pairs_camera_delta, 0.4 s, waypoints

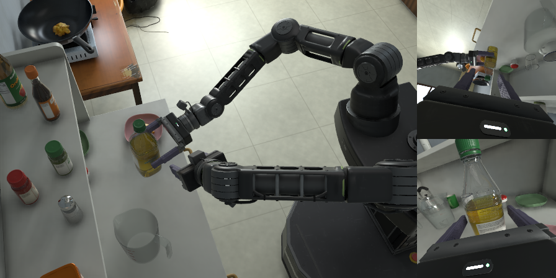R -201 39 1435, -81 56 -17, -56 -67 48, 110. L -56 61 1151, -37 -10 93, -85 44 -29, 62. Camera 2048, -1 -57 -82

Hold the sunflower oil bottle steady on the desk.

R: position x=-16 y=+8 z=-6 rotation rx=+0.1 ry=+0.1 rz=+0.2 grip=-12 | L: position x=+0 y=+0 z=+0
